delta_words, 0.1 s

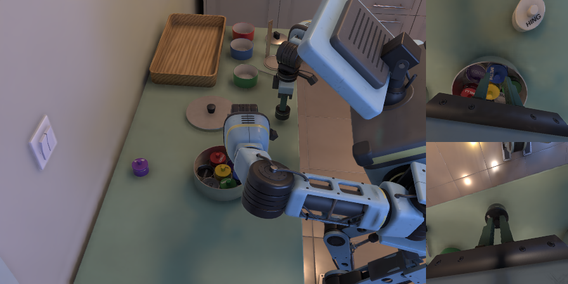R 239 972 1137, -1 100 0, -17 -1 -99, 13. L 80 979 857, 0 100 1, -16 1 -99, 30. Base. Camera 1049, 0 71 70, 100 1 0

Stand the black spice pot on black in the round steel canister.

R left 18 up 34 near 17 tipaway 0 close 4 L right 9 up 20 near 12 tipaway 0 B500500500
